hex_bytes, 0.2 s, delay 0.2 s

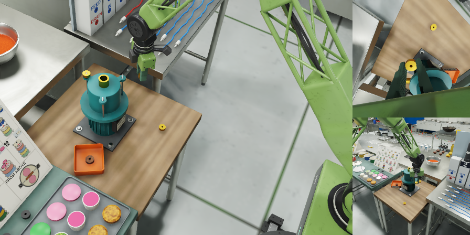R 2 1006 961, 0 100 0, 38 0 -93, 23. Base. Camera 1190, 10 78 62, 99 -12 0

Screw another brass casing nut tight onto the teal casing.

74F81F6F2803800633FFD800800800
